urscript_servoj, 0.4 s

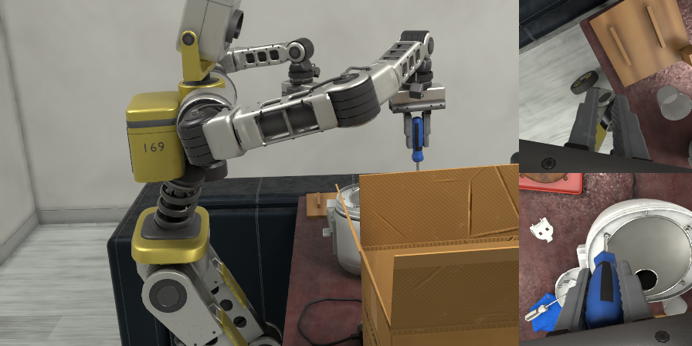R joints 105 21 -90 78 -79 99 -32, 497 -82 321, 2 -1 -100, -100 1 -2, 24. L joints 97 96 -86 127 96 -99 74, 290 391 243, -1 0 -100, 69 -73 0, 15. Torso joints 394. Base. Camera 128 -1618 817, 1 94 -33, 100 -4 -7
servoj([1.8337, 0.3655, -1.5631, 1.3556, -1.3710, 1.7196, -0.5588]) # right
rq_move(200) # right
servoj([1.6846, 1.6795, -1.5094, 2.2135, 1.6710, -1.7230, 1.3001]) # left
rq_move(221) # left
set_torso([0.394])
set_base([0.000, 0.000, 0.0000])

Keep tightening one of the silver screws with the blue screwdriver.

servoj([1.8081, 0.3847, -1.5303, 1.3591, -1.3794, 1.7215, -1.1742]) # right
rq_move(255) # right
servoj([1.6821, 1.6802, -1.5126, 2.2147, 1.6678, -1.7184, 1.2999]) # left
set_torso([0.396])
set_base([0.000, 0.000, -0.0001])
